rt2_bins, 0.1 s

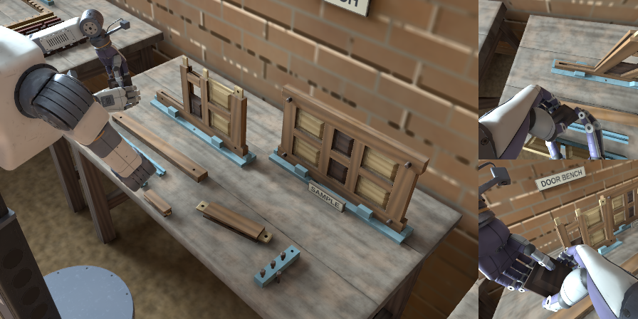R 501 78 179, 79 41 -46, 54 -81 21, 77, tips 15 -2 124, 21 89 125, 4 90 125, -13 96 122, -27 90 109. L 520 90 199, -36 -50 -79, -76 -32 56, 18, tips 15 -29 124, 21 -63 125, 4 -61 125, -13 -62 122, -27 -64 109. Base. Camera -447 -1008 1098, 63 40 -66, 55 -84 1

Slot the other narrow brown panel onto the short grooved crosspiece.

0 128 128 128 128 128 128 90 129 128 128 128 127 128 128 128 128 128 128 128 128 128 128 128 128 128 128 128 128 228 128 126 128 128 129 128 128 129 128 128 129 128 128 129 128 128 128 128
